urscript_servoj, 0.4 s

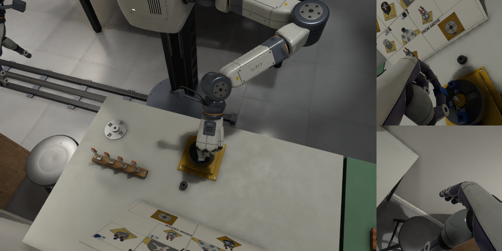R joints 96 58 -69 112 -106 91 -129, 540 -253 291, 0 0 -100, 100 0 0, 96, tips 15 -12 123, 21 106 124, 4 106 125, -13 107 122, -28 104 102. L joints 97 73 -105 115 54 -59 61, 549 351 96, 4 3 -100, -99 -13 -4, 3, tips 18 -33 107, 18 -58 108, 6 -45 63, -10 -43 56, -22 -42 51. Torso joints 626. Camera 850 448 834, -44 -21 -87, -32 94 -7
servoj([1.6799, 1.0161, -1.1964, 1.9577, -1.8572, 1.5893, -2.2551]) # right
rq_move(0) # right
set_thumb([0.015, -0.012, 0.123]) # right
set_index([0.021, 0.106, 0.124]) # right
set_middle([0.004, 0.106, 0.125]) # right
set_ring([-0.013, 0.107, 0.122]) # right
set_little([-0.028, 0.104, 0.102]) # right
servoj([1.6939, 1.2712, -1.8372, 2.0057, 0.9348, -1.0342, 1.0651]) # left
rq_move(247) # left
set_thumb([0.018, -0.033, 0.107]) # left
set_index([0.018, -0.058, 0.108]) # left
set_middle([0.006, -0.045, 0.063]) # left
set_ring([-0.010, -0.043, 0.056]) # left
set_little([-0.022, -0.042, 0.051]) # left
set_torso([0.626])

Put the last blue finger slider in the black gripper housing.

servoj([1.6772, 1.0175, -1.1976, 1.9611, -1.8596, 1.5868, -2.2529]) # right
servoj([1.6499, 1.2214, -1.8766, 2.0557, 0.8573, -0.9665, 1.1033]) # left
rq_move(255) # left
set_thumb([0.018, -0.038, 0.104]) # left
set_index([0.020, -0.051, 0.105]) # left
set_middle([0.006, -0.044, 0.063]) # left
set_ring([-0.010, -0.043, 0.055]) # left
set_little([-0.021, -0.042, 0.051]) # left
set_torso([0.628])
